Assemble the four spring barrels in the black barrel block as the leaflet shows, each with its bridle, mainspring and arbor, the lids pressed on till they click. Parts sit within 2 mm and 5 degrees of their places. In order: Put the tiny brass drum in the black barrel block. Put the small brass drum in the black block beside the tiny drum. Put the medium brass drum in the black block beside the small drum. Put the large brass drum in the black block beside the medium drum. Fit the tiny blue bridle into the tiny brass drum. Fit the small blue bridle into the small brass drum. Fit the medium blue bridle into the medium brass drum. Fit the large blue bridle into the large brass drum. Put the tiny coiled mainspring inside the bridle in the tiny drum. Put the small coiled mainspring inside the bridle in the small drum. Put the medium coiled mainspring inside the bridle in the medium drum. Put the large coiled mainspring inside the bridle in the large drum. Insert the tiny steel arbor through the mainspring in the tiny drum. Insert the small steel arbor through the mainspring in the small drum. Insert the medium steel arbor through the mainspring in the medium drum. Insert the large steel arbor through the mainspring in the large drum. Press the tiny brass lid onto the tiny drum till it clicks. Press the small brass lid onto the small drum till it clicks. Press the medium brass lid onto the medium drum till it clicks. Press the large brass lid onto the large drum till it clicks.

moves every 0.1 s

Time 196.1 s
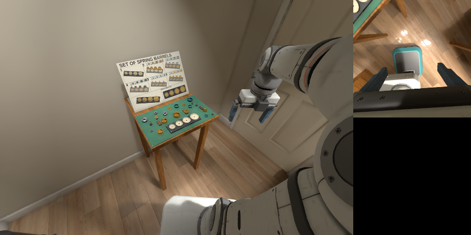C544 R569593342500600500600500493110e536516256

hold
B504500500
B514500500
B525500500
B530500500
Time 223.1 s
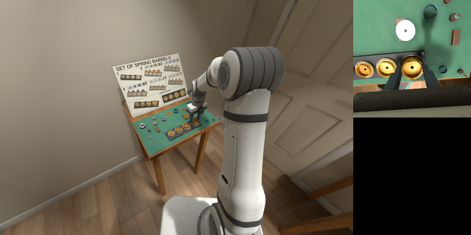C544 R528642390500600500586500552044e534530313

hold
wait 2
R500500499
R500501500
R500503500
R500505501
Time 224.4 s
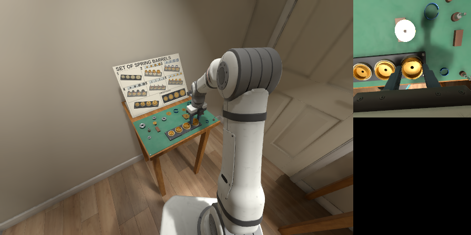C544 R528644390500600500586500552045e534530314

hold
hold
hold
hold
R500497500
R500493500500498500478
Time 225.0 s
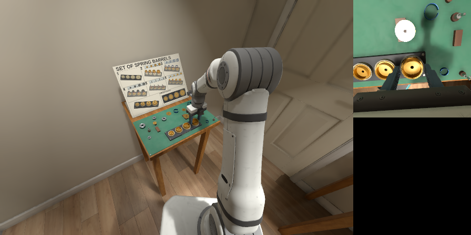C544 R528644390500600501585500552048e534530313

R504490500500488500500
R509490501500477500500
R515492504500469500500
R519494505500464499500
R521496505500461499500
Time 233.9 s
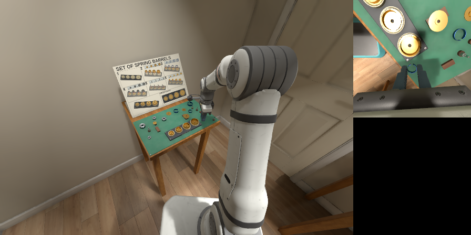C544 R538639390502600500504500600021e538529312

R471494485499541499500
R470494485499543499500
R470496484499545499500
R470497484498546499500
R470497485498546499500
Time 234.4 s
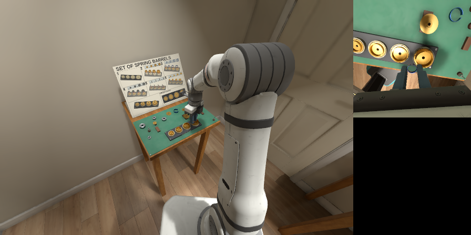C544 R523637382504600496573500568021e533526307

R470498485498547499500
R469500485498547500500
R469501484498546500500
R469502484498545500500
R469502485498545501500
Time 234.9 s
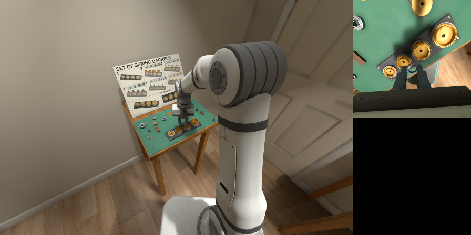C544 R507637374500600491600499493021e528526304

R469503486498543501500
R470505486498540501500
R474507488499538501500
R479507490499536502500
R486507494499532502500
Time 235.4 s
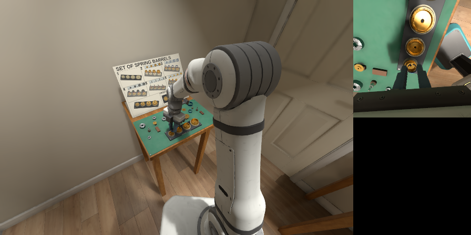C544 R493640368492599491572500431021e524525302

R492506497499527501500
R496505499499517501500
hold
R500501500
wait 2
R501501500
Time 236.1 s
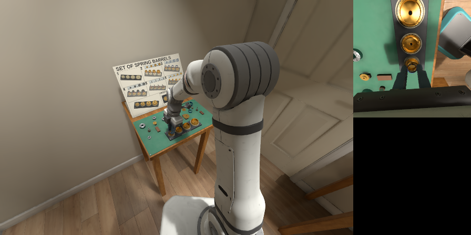C544 R492642367489599492557500418021e524526303

R501503500
R500505500501500499500
R500505500504500495500
R500504500507500490500
R500501500507500491500
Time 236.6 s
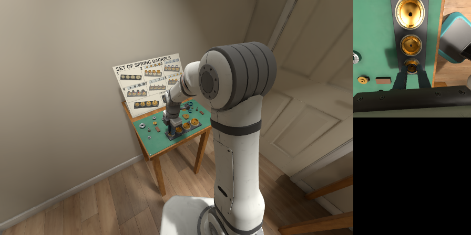C544 R492644368496600497557500418021e522526302

hold
hold
R500500500500500500510
R500500500500500500508
hold
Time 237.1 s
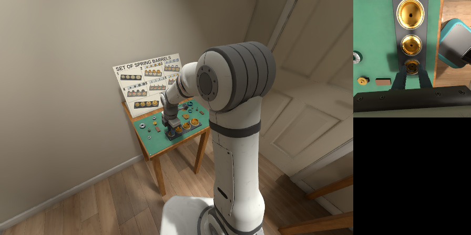C544 R492644368500600500557500418028e522525301

R500500500
hold
hold
hold
R502494503
R506490509500500500508
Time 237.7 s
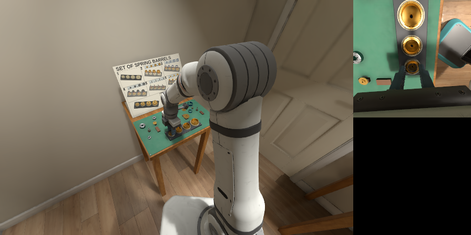C544 R493642368500600500557500418029e522525301

R512489520
R518493530
R524495540
R528496546500499499500
R529497550
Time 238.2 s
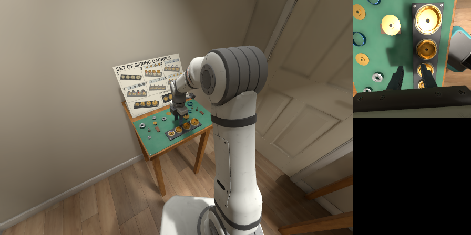C544 R504639387500600500558500418037e525529309

R530499550
R530499549500499500500
R530500548
R526501545
R523502539
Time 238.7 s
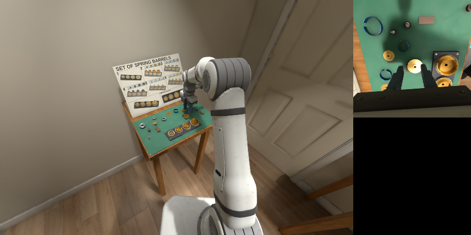C544 R518640411500600499559499419037e529539326

R518501529501499500500
R513501521
R507502513
R504502508
R502501503
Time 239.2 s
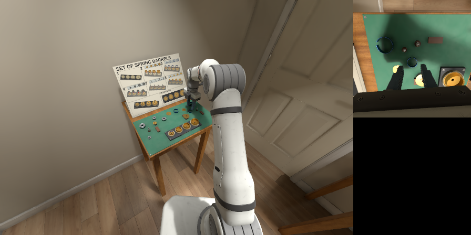C544 R524641420500600500559500420037e532546333

hold
hold
hold
R500501500500485499500
R500501500500471499500
R500502500500464500500
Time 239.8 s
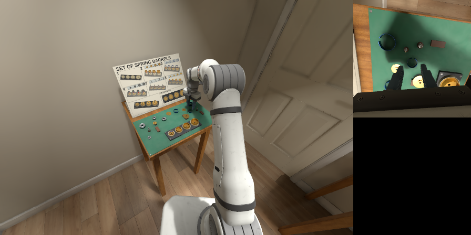C544 R524641420500600500574500433037e532546333

R500502500500464500500
R500502500500463500500
R500504500500466500500
R500513500500478500500
R500521500
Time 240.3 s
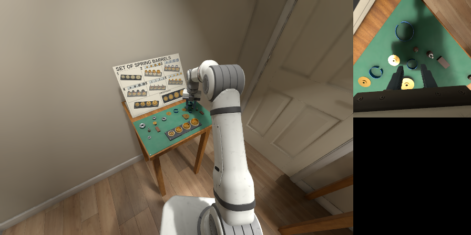C544 R524644420500600500599500484037e532547334

R500519500
R500510500500500500487
hold
hold
hold
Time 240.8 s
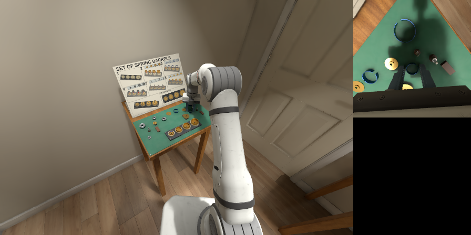C544 R524649420500600500599500485028e532548336

hold
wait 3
R500493499
R499485497
R495480487499500500500
R489481475498500500500
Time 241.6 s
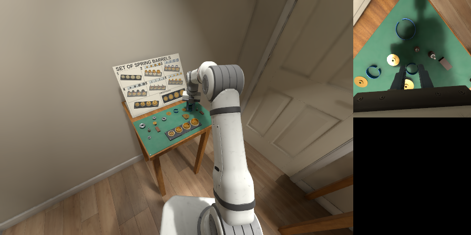C544 R523644418500600500599500485027e531546333

R483485464497500500500
R480488456497500500500
R478492452497500501500
R478495451496500501500
R478498451496500501500
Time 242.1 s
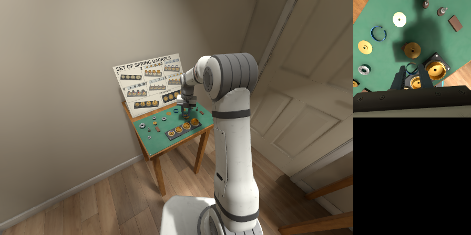C544 R513639396499600495599500485027e528534319

R478500452496500501500
R481501457496500501500
R484503465496500500500
R489504476496500500500
R493504485497500501500
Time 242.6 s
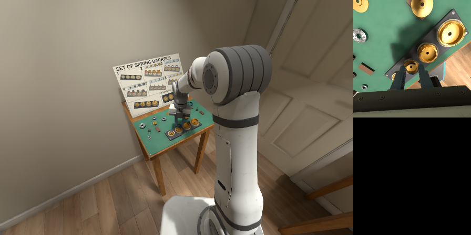C544 R504639376499599489599499485027e526528308

R497503492
R499503497
hold
hold
R500500500
hold
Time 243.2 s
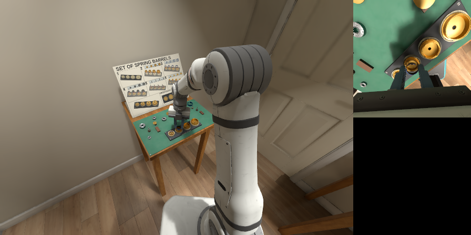C544 R503641374498599488599500485027e525528308

hold
R500502500
R500504501
R500506501501500499500
R500505501507500499500
R500504500512500498500
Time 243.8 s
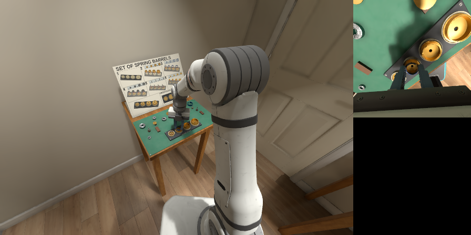C544 R503643374499600491599500485027e525528308

R501501499510500499500
R500501500505500499500
hold
hold
hold
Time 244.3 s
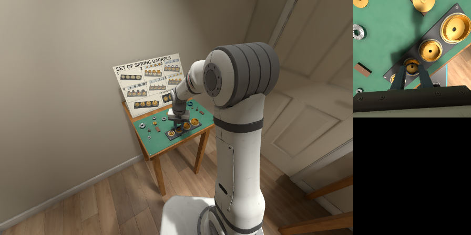C544 R503643375500600500599500485027e525526304

R500500500500500500510
R500500500500500500508
hold
hold
hold
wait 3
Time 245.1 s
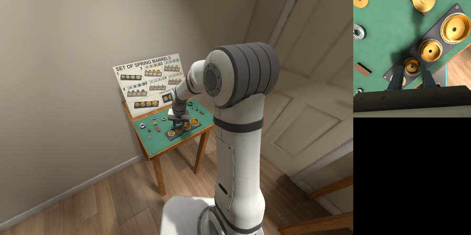C544 R503643375500600500599500485035e525526304

R500494503
R499489509500500500508
R498489521
R497493532
R496496544
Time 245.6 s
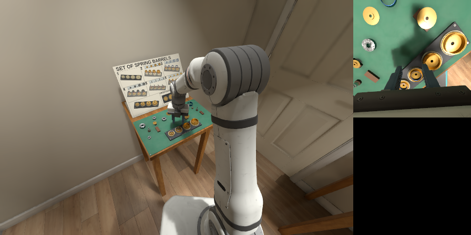C544 R502640385500600500599500485043e525528308

R495497550
R495498554
R496500554
R496501549
R496501542
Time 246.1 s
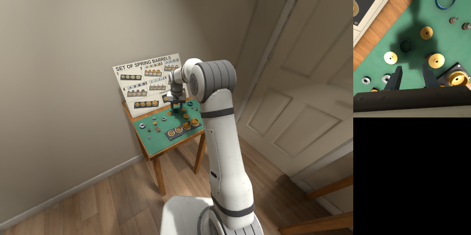C544 R500639411500600500599499485043e521541326

R497501532
R498502523
R499502514
R499502508
hold
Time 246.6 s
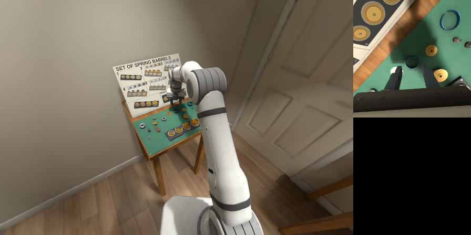C544 R499641420500600500599500485043e520549335

hold
hold
R500508500
R499516500
R499519501
R500514500
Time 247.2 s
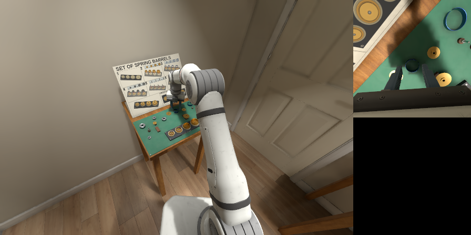C544 R499646420500600500599500485043e520551336

R501510500
R500506500
hold
hold
R500499499500500500487
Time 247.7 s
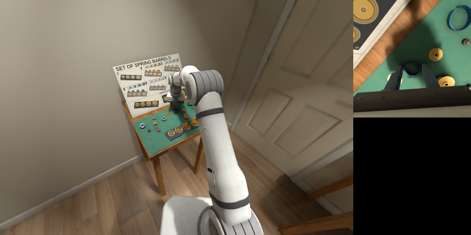C544 R499649420500600500599500485043e520552337

hold
R500500500
hold
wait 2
R501492499
R502485496
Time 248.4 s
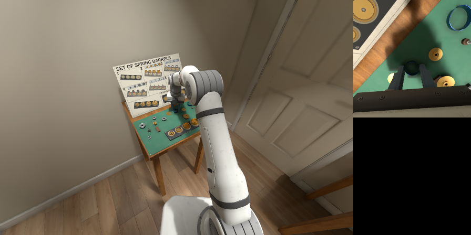C544 R499648420500600500599500485033e520551336

R506481485499500501500
R511483473497500501500
R517485461497499501500
R520489453496499500500
R521493448496499500500
